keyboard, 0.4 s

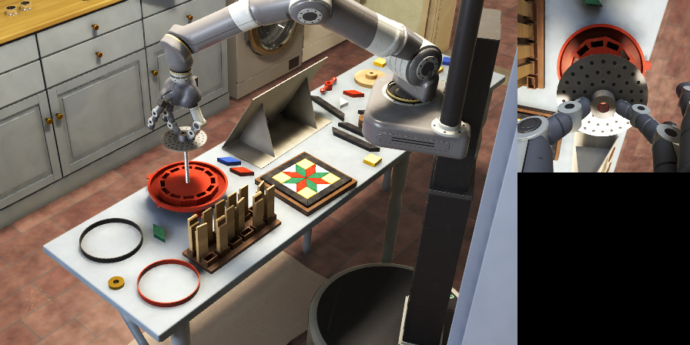R -211 1120 1771, -1 100 2, -82 -2 57, 29, tips 0 -28 175, 30 100 175, 0 24 178, -30 95 176. Base. Camera 2147, 0 58 81, 100 -1 0

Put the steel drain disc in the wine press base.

> f7 s1 x15
